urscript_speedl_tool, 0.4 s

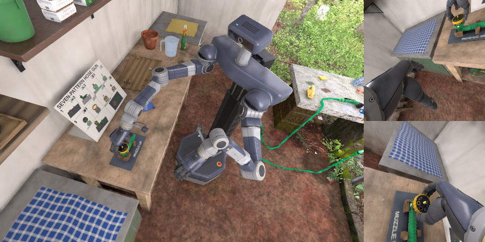R -218 866 439, -1 100 -1, -64 -2 -77, 51, tips 14 13 124, 24 79 125, 5 80 125, -10 43 56, -22 42 51. L 114 809 324, 0 100 0, 86 0 50, 96, tips 15 12 123, 21 -106 124, 4 -106 125, -13 -107 122, -28 -104 102. Base. Camera 982, 9 80 59, 99 -11 0

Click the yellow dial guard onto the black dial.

speedl(in_tool([-0.001, 0.006, -0.052, 0.00, 0.00, 0.00]), a=5) # right
rq_move(158) # right
set_thumb([0.000, 0.000, 0.000]) # right
set_index([0.000, 0.000, 0.000]) # right
set_middle([0.000, 0.000, 0.000]) # right
set_ring([0.000, 0.000, 0.000]) # right
set_little([0.000, 0.000, 0.000]) # right
speedl(in_tool([0.000, -0.003, 0.002, 0.00, 0.00, 0.00]), a=5) # left
rq_move(0) # left
set_thumb([0.000, 0.000, 0.000]) # left
set_index([0.000, 0.000, 0.000]) # left
set_middle([0.000, 0.000, 0.000]) # left
set_ring([0.000, 0.000, 0.000]) # left
set_little([0.000, 0.000, 0.000]) # left
set_base([0.000, 0.000, 0.000])
